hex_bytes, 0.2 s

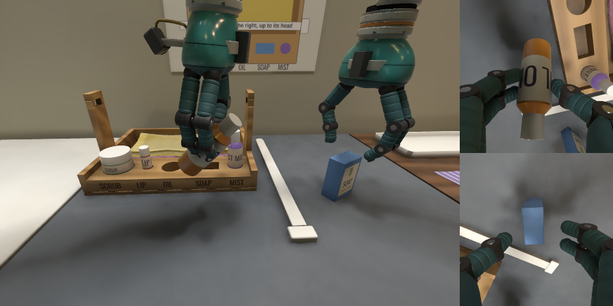R 199 130 312, 0 100 1, 54 1 -84, 55, tips 0 -37 146, 12 35 147, -12 35 147. L -28 108 270, -7 100 2, 28 0 96, 31, tips 0 24 145, 12 -23 147, -12 -25 146. Base. Head -9 26. Camera 998, 0 43 90, 100 0 0

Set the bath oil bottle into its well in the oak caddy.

8008008008008008008FE8008008008008008008008008008CE86B7C980D6AF6DCDF3800800800800800800800800800800800800800800
